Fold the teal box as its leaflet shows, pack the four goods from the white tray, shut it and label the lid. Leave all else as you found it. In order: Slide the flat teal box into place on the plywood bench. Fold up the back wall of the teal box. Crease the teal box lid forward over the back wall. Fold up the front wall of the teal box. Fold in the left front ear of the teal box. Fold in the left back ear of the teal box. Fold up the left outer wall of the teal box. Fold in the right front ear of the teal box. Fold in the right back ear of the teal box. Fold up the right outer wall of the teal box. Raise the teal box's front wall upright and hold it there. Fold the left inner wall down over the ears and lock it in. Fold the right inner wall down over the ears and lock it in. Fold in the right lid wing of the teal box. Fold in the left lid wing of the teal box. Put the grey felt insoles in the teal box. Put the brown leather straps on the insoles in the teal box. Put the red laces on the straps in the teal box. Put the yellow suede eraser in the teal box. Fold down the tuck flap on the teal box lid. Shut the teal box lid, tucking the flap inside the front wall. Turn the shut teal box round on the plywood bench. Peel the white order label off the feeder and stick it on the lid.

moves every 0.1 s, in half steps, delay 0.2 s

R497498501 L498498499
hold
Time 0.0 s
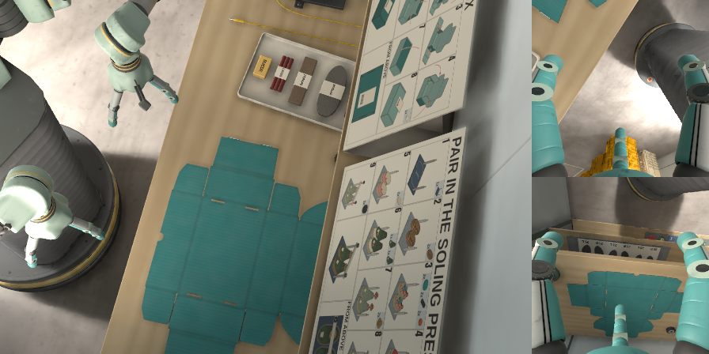C570 R408846339500600500558500581142t500418647i571541647m429541647e355802296 L441848418500600500442500419142t500582647i571459647m429459647e454809483

hold
R496498499
L496496500
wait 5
R497492501 L498492499
R497480501e502484501 L498480499e501484496
R497460501e502466501 L498462499e501464496
R497440501e502446501 L497442501e501446496
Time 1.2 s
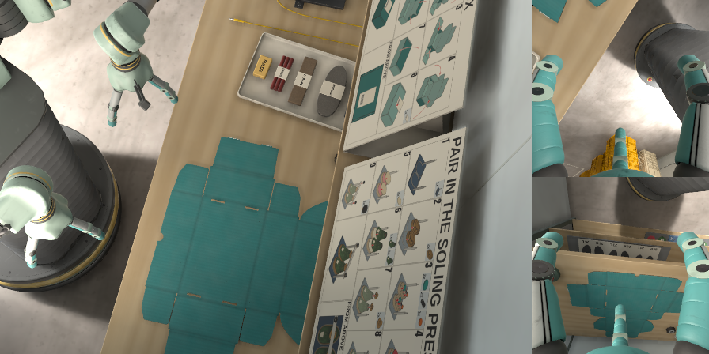C570 R408846339500600500558500581142t500418647i571541647m429541647e354802296 L441847418500600500442500419142t500582647i571459647m429459647e454809483

R497428501e501434503 L496428500e500434496
R496428500e501434503 L496428500e500434496
R496434499e502438501 L496432499e500438496
R496438499e502442501 L498436499e501440496
R498444499e503446499 L498444499e501444496
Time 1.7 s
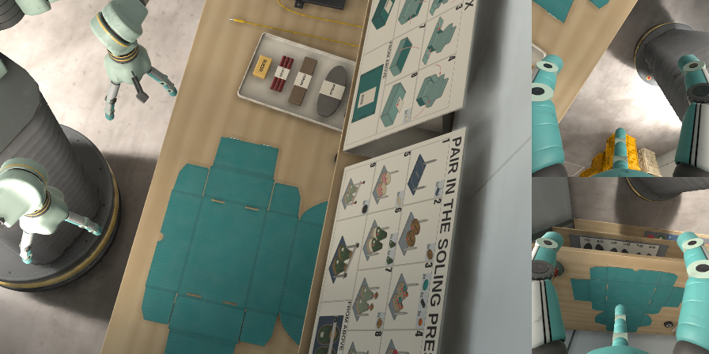C570 R408835339500600500558500581142t500418647i571541647m429541647e354790296 L441836418500600500442500419142t500582647i571459647m429459647e454797483

R498458499e503458499 L497456501e503454499
hold
L496488500
hold
hold
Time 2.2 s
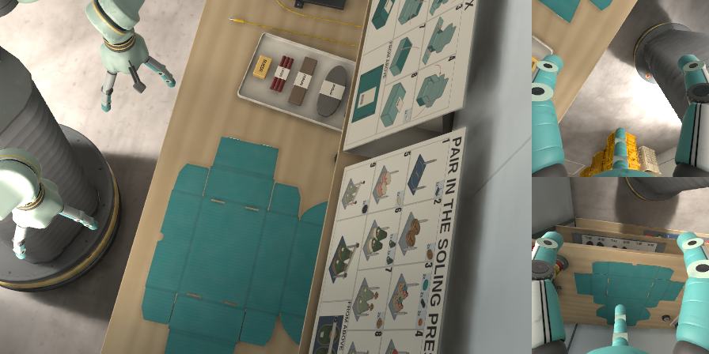C570 R408827339500600500558500581142t500418647i571541647m429541647e354783296 L441828418500600500442500419142t500582647i571459647m429459647e454789484

hold
hold
B502499504
B508496516
B518493534
B528490552
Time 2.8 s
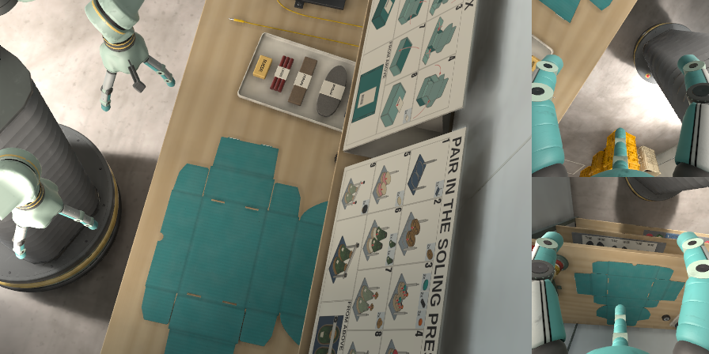C570 R408827339500600500558500582142t500418647i571541647m429541647e357783295 L441828418500600500442500418142t500582647i571459647m429459647e454789484

B535487563
B537486567
B534487563
B528490553
B519493536
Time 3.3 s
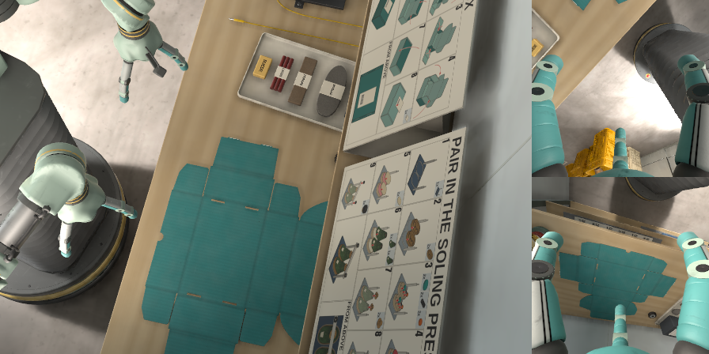C570 R433827342499600500541500591142t500418647i571541647m429541647e392783290 L450828426500600500459500409142t500582647i571459647m429459647e448789495

R489492506 B509497517
hold
hold
hold
hold
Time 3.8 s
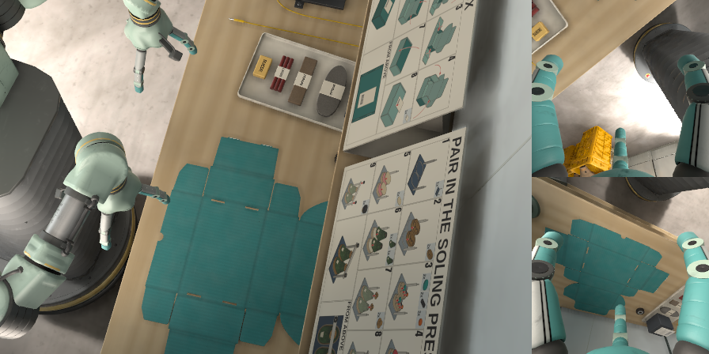C570 R442826347500600500533500594142t500418647i571541647m429541647e403782290 L452828432500600500467500406142t500582647i571459647m429459647e446789498

hold
hold
hold
hold
R495502496499490497500t500504500i497498500m503498500 L492518499499490502500t500496500i496502500m504502500
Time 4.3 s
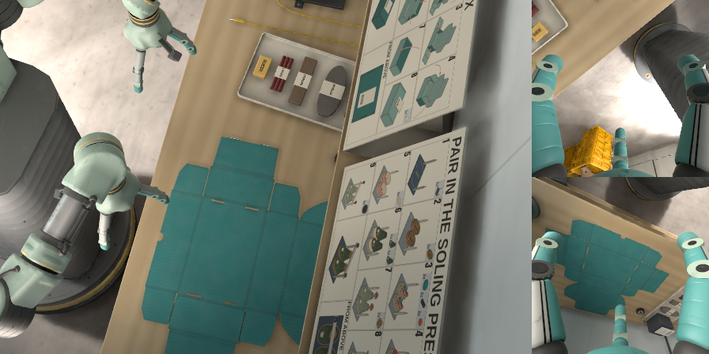C570 R442827346500600500533500594142t500418647i571541647m429541647e403783290 L452828431500600500467500406142t500582647i571459647m429459647e446789498

R499510491499478497500t500512500i490494500m510494500 L488542497498478506500t500488500i489506500m511506500
R502520486498462495500i490494500m510494500 L482572497496462511500t500488500i490506500
R503528482499448493500t500510500i491495500m509495500 L477590499495448513500t500490500i491506500m509506500
R502534479497434490500t500507499i491495499m509495499 L471598501494432515500t500493500i491506500m509506500
R501540477496424488500t500506500i491495500m509495500 L468600504497420514500t500495500i490506500m510506500
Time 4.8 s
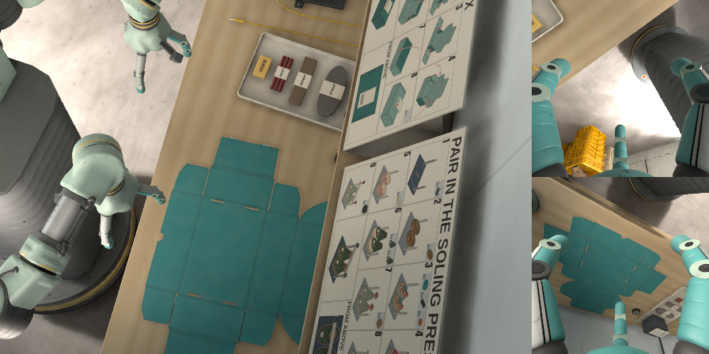C570 R442828345501600499522500598125t500429647i561535647m439535647e402783289 L451834431497600498478498402125t500571647i561465647m439465647e446796499

R500542472496418488500t500505500i491495500m509495500 L468592504498414514500t500495500i490505500m510505500
R500544472496414488500t500506500i490494500m510494500 L471582503501410513500t500494500i490505500m510505500
R501544470496414488500t500507500i490494500m510494500 L475570503501408513500t500493500i490505500m510506500
R503546471496414488500t500508500i490494500m510494500 L480560501502406512500t500492500i490506500m510506500
R503544471496414488500t500508500i496498500m504498500 L485550500503404510500t500492500i496502500m504502500
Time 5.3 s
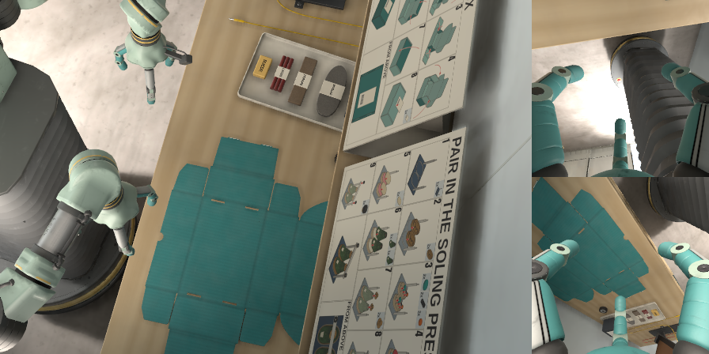C570 R443836341509600500472502596099t500439647i548528647m452528647e398787283 L445852432490599493530496405098t500562647i548472647m453472647e443811504

R503544471496414488500t500508500i496498500m504498500 L487542499504404510500t500491500i496503500m504502500
R503544471496414488500t500508500i497498500m503498500 L494534498505404509500t500491500
R501544470496414488500t500504500i499500500m501500500 L497530497505406509500t500496500i499500500m501500500
R503546471496414488500t500506500i487492498m513492498 L504524495505406509500t500494499i488507498m512507498
R503544471496416488500t500503500i499499500m501499500 L507518494505406509500t500497500i499500500m501501500
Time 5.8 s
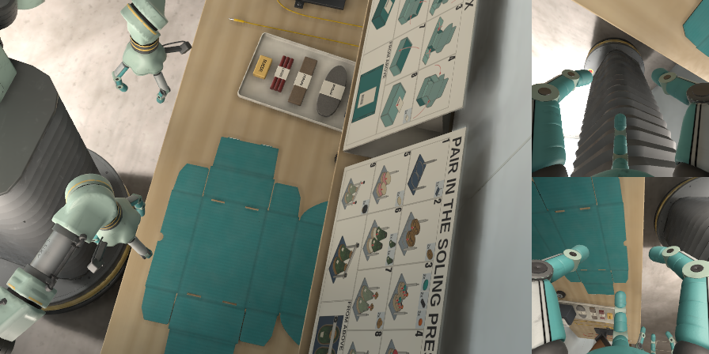C570 R445845336515599505426508566079t500451647i540523647m460523647e392792277 L443862432489599488580502440078t500549647i540477647m460477647e440819507

R502540473496422488500t500510499i489494498m511494498 L512512492505404509500t500491499i491506498m509506498
R502536475496430488500t500501500i505503501m495503501 L515508489503404508500t500499500i505497500m495498500
R501528481497444490500 L520504489503406508500i504498500m496498500
R502520486499456493500 L522500487501406507500
R499512491 L527496487501406507500
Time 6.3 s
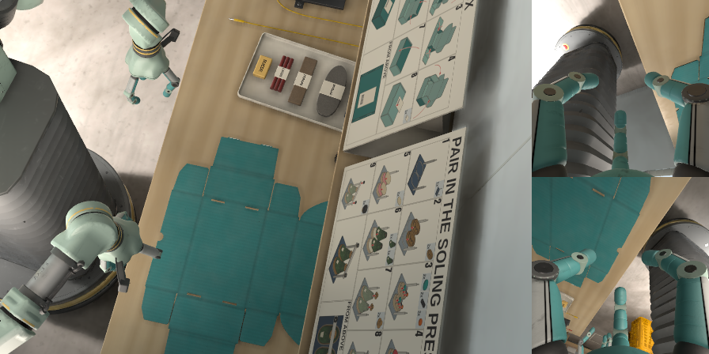C570 R446853331519598511404516521065t500458646i534520646m466520646e387797272 L446865430492599485600508497065t500542646i535480646m465480646e439824506

R500504496499486497500 L529492486501406507500
L535488484500406506500
L537484483499406508500
L539480483497404507500
L544476483497404507500
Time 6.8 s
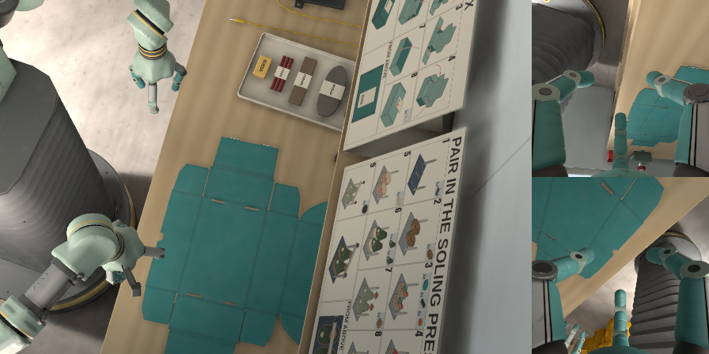C570 R446856329519597514402518506074t500455647i539522647m461522647e386798271 L452865428498598482583512555073t500544646i539478646m461478646e441828504

L545472484496404505500
L548468483494406504500e518514466
L545466484494412504500
L543466485492420503500
L535470488495436502500e516488481
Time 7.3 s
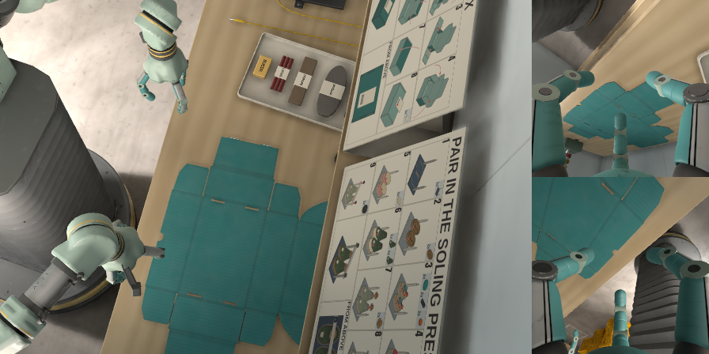C570 R446856329519597513402519506074t500455647i539522647m461522647e386798271 L461860425505598480535517592073t500544646i539478646m461478646e443830499

L527474492496450500500e513484490
L515482495497470501500
hold
hold
hold
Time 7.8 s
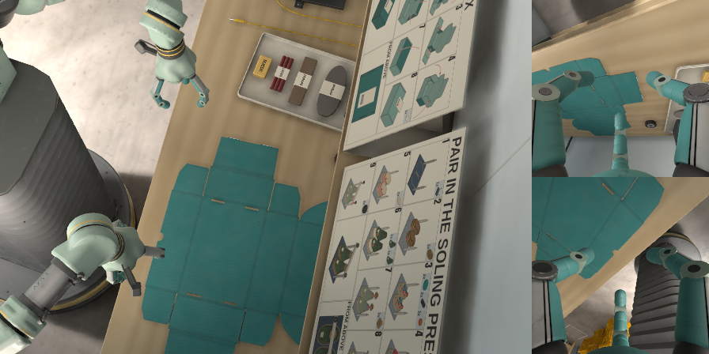C570 R446856329519597513402518506074t500455647i539522647m461522647e386798271 L467856423511597480498520598073t500544646i539478646m461478646e446828496

hold
hold
hold
R496498500
R494496500 L496496500
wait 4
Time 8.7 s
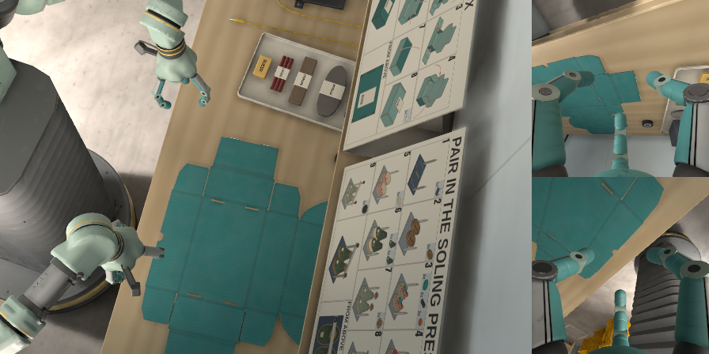C570 R446856329519597513402519506074t500455647i539522647m461522647e385798271 L467856423511597480497521598073t500544646i539478646m461478646e446828496

R515504491501500496500 L513504490497498497500
R532514480501500492500 L531512478496498494500
R560526464501500487500 L557526460494498489500
R580536451502500484500 L578536445491500485500
R602546440502502479500 L599546432489500480500e516532450
R617552431503502476500 L611554422487498478500e517534442
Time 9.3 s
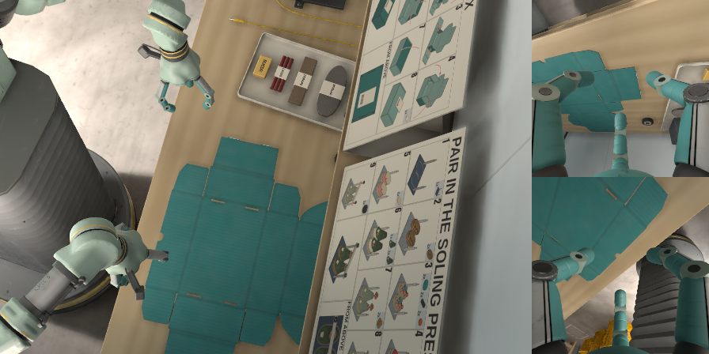C570 R451858327523596514403522506074t500455647i539522647m461522647e386801271 L472858419514596478497523597073t500544646i539478646m461478646e447831493

R625558425502502473500 L619558419486498477500e518528438
R629560421503502471500 L624560417484498476500e517536431
R629560421501502470500 L625560415484498474500e516538424
R631560421502502468500 L628562414484498474500e516536418
R631560421502502468500 L626560413484498474500e513538410
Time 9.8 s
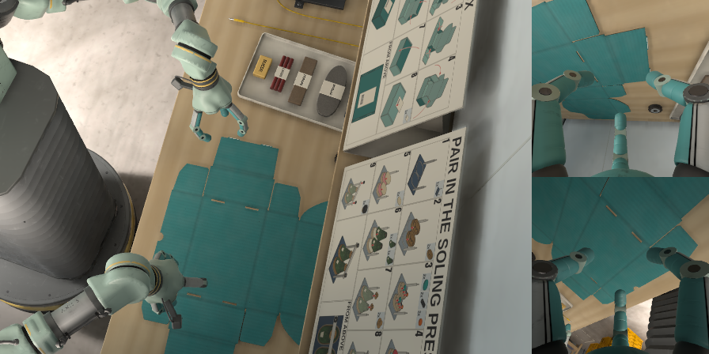C570 R475868314537592516407536507074t500455647i539522647m461522647e390811274 L494868405527592470500531595073t500544646i539478646m461478646e450837482

R628562422503502471500 L624562417484498474500
R615566430502502473500 L611566424486498477500
R594570443501502477500 L590572437489498480500e501534418
R560572464 L558574459491498485500e498530441
R529570482 L531570478
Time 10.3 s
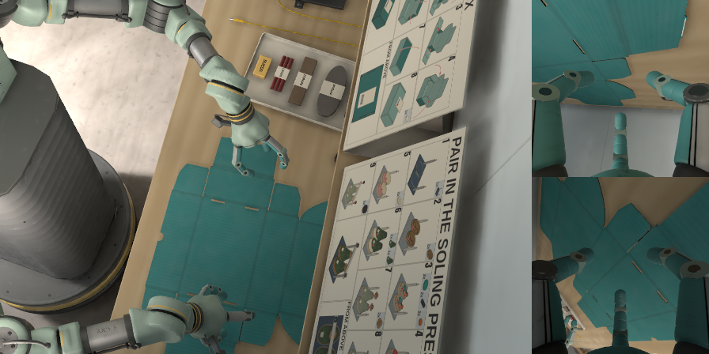C570 R500880300553583518415552509074t500455647i539522647m461522647e399824284 L518880389540583462504539592073t500544646i539478646m461478646e452844465

R507558492 L509556493
R498544499 L501544498
R497528501 L497528501
R497512503
hold
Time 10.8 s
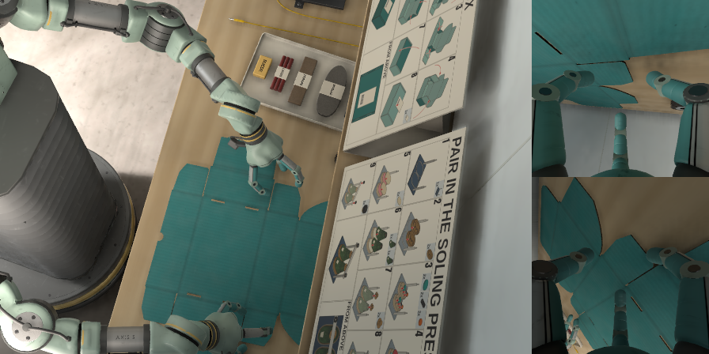C570 R506892296557580518418556509074t500455647i539522647m461522647e402831291 L524892385545580460506542591073t500544646i539478646m461478646e451848461

L497500501
Ri500501500
Lt500502500
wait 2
Ri501502500 L495498502t500502501
R488498514501500503500 L487498510500500504500
R477498525502500505500 L478498521501500507500t500502501
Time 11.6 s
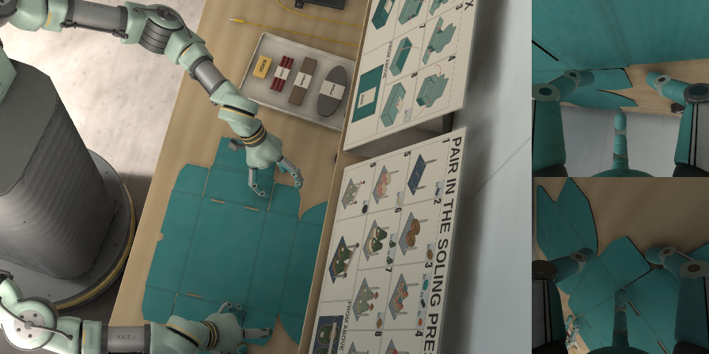C570 R506893296557580517418556509073t500455647i538521647m461522647e403831291 L524894385545580460506542591073t500544646i539478646m461478646e450849461

R469498535503498510500 L468500532502502512500
R463498539504498512500i500503500 L463500537504502512500t500503500
R463498543504498512500 L460500540504502512500
R460498544504498512500i500504500 L460500540503502514500t500504500
R462498545504498512500 L460500540503502514500
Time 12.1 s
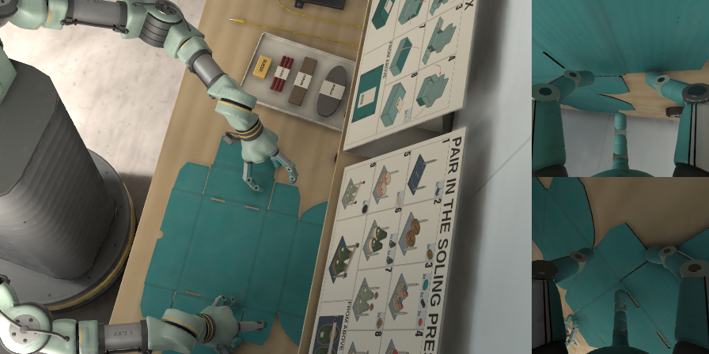C570 R501894301553583519415552509073t500455647i539521646m461522647e400830288 L519894390540583461504541591072t500544646i539478646m461478646e450848467

R462498545504498512500i500505500 L460500540503502514500
R462498545504498512500 L460500540503502514500
R461500543503498514500 L460500540503502514500t500504501
R460500544503498514500 L460500540501502513500
R462500545503498514500 L460500540501502513500
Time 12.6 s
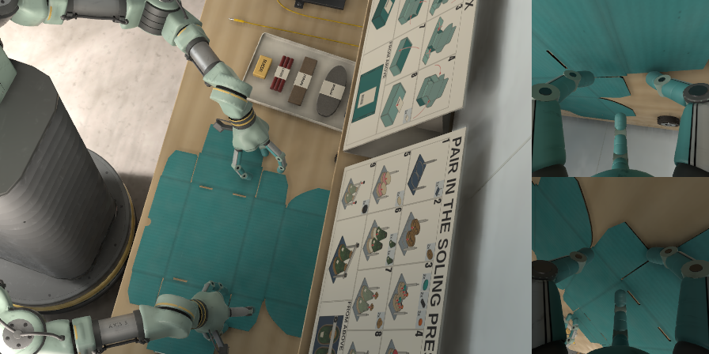C570 R494894309546587521411545509074t500455647i539522646m461522647e398829285 L512894397532587462502539592073t500544646i539478646m461478646e448847474

R462500545504498512500i500504501 L459500542502502512500
R462500545504498512500 L460500540503500514500t500505500
R463500543504496512500 L460500540504500512500
R461500543504496512500 L460500540503502514500
R463500543506498513500i499504501 L460500540503502514500
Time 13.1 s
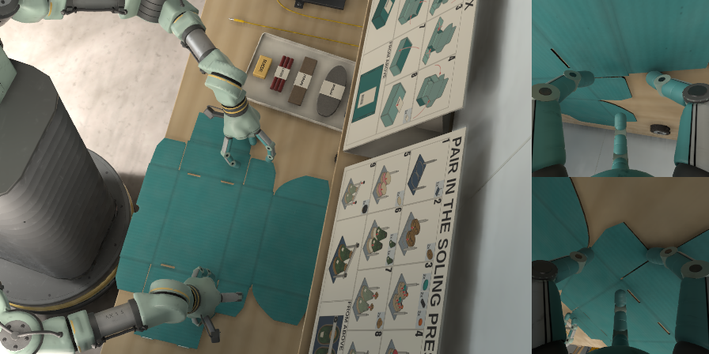C570 R487894317538590522407537508074t500455647i539522646m461522647e398827284 L505894404525590464500538593073t500545647i539478646m461478646e446845481

R463500543506498513500 L460500540503502514500
R463500543504498512500 L460500540503502514500t500503501
R462502545504498512500 L460500540503502514500
R460502544503498514500 L460500540501502513500
R463502543504498512500i501504500 L460500540502502512500
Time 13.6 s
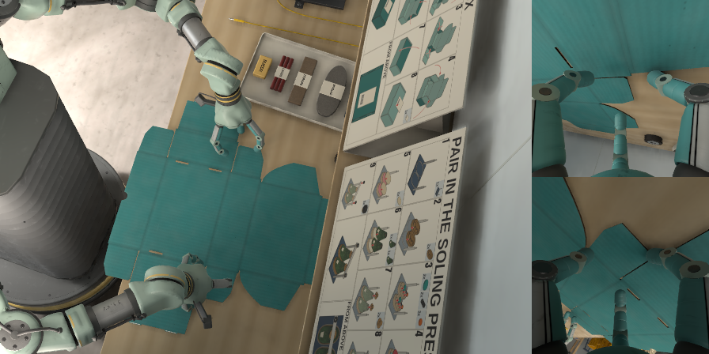C570 R480894325530592525405529507073t500455647i538523647m461522647e398826284 L497894412517592465498535594074t500545647i539478646m461478646e444843488

R464500541504498512500 L463500537502502512500
R470498537504498510500i501504500 L467498534502500512500
R480480522503498508500 L482486527
R491460507500498504500 L497468518
R481438505494492500500i501501501 L510442508495502502500t500502500
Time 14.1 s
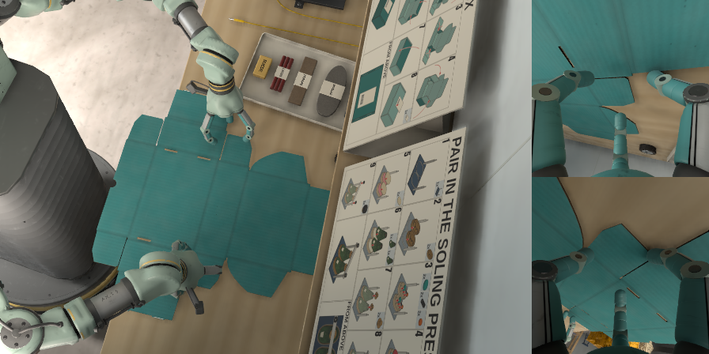C570 R474894332522594526403521506074t500455647i538524647m461522647e399825285 L491894418510594467496534594074t500546647i539478646m461478646e442842494

R454426514486482497500i501498500 L519424495486504503500t500498499
R410438535473468493500i500497500 L532428479467508506500t500497499
R373458552462456493500 L549442464449510508500
R349478564454448492500i499498500 L561458451437512511500
R340488571450446491500 L566470449431514511500
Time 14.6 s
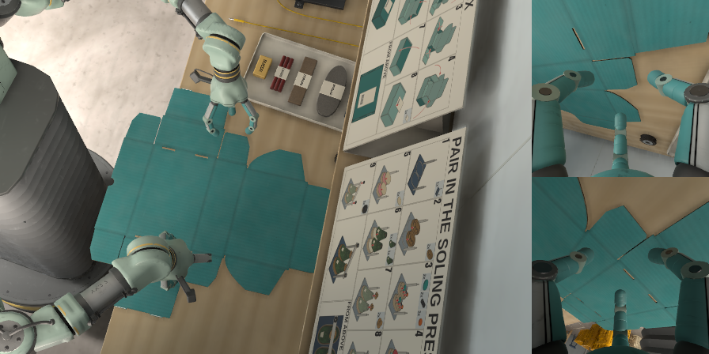C570 R464883336521596519403523491074t500455647i539524647m461522647e397816281 L495883417506589455498545589074t500546646i539478646m461478646e443839494

R342496581449446488500 L563476450435512511500
R348500594450448484500 L557480456441510508500
R365508614454454479500 L545484464453508505500
R385514630458462475500 L532488474464506503500
R409516634464470472500 L518490483478504502500
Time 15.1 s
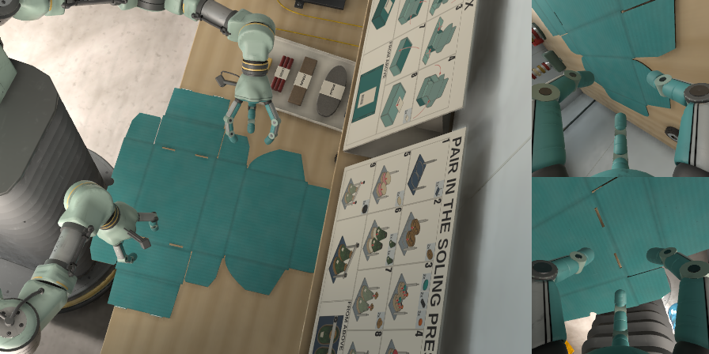C570 R436883351528596495415522452074t500455647i539523647m461522647e405807288 L507878407495564423500577564074t500545646i539478646m461478646e446844484

R429518629470476473500e609498721
R445514605477482478500e578492702
R459512580483488482500e551486667
R472506549e526484612
R484502524496496494500e510490560
